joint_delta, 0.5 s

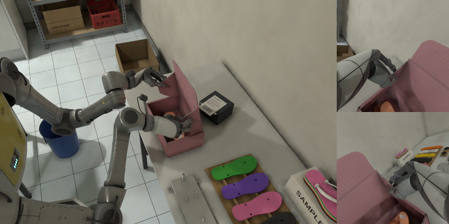R joints 44 5 -54 94 -24 -86 138, 696 97 196, 69 53 -49, 62 -78 2, 2, tips 18 45 133, 26 66 137, 7 62 138, -11 47 60. L joints 14 12 -8 121 -22 -75 103, 658 314 196, 82 -29 -49, -35 -94 -2, 1, tips 18 -45 132, 25 -65 137, 0 -60 137, -11 -47 60. Torso joints 720. Base. Camera 489 -622 1063, 13 66 -74, 98 -20 0

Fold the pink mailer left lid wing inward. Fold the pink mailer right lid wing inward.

R435524463527478537521498t502527487i496478492m498478489r500499500 L413510479509508571526499t503475488i497521492m504519490r500501500
